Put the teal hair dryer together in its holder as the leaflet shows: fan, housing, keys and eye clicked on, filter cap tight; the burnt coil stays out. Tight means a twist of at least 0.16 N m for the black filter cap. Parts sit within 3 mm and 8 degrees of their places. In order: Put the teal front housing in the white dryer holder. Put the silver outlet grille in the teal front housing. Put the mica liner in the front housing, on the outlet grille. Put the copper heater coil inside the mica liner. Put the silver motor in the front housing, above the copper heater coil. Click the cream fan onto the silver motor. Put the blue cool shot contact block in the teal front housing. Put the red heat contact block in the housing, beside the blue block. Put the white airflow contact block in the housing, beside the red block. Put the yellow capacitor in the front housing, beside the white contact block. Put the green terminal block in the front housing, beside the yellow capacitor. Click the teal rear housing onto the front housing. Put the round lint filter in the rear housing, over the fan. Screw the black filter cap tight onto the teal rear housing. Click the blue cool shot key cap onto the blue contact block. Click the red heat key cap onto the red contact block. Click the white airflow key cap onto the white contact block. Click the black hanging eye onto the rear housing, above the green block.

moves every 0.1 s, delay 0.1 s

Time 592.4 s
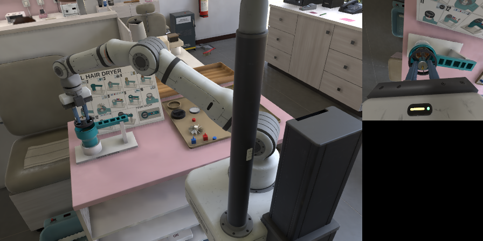C534 R386647483500600500580500560026e469570446

hold
R500504500
R500508500500500499500
R500510500
R499509500
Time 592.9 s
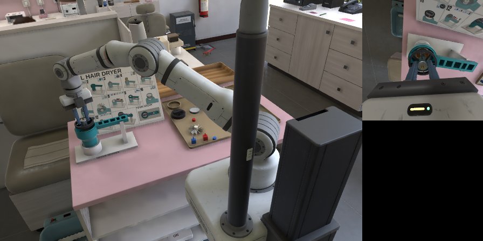C534 R386650483501600500580500560026e468571446

R500508500
R500507500
R500507500
R500506500
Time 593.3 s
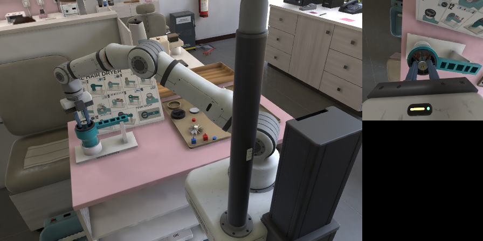C534 R385653483501600500580500560026e467572447

hold
hold
hold
R500507500
R500514500
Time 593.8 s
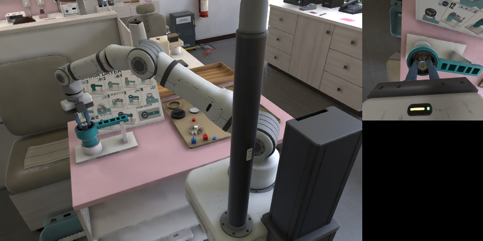C534 R385654483501600500580500560026e467573447

R501517500
R501512500
R500506500
hold
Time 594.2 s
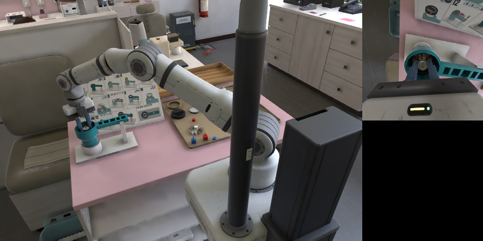C534 R385660484501600500580500560026e466575447

R500501500
hold
R500501500499500500511
hold
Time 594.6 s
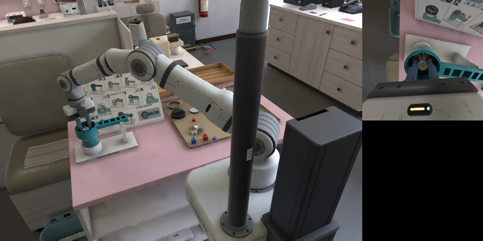C534 R385661484500600500580500560026e466575447

R500501500500500499500
hold
R501499499
R501491499
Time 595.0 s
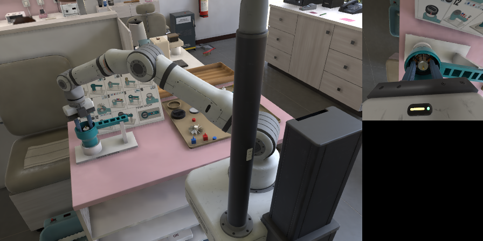C534 R385661484501600499580500560037e466575447

R501479500
R503463501
R510455502
R529467506
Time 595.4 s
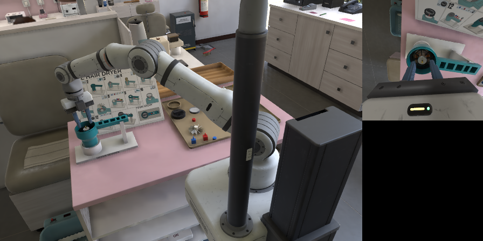C534 R386650484501600499580500560037e467572447

R547487510
R557502512
R558507511500500500497
R558509511
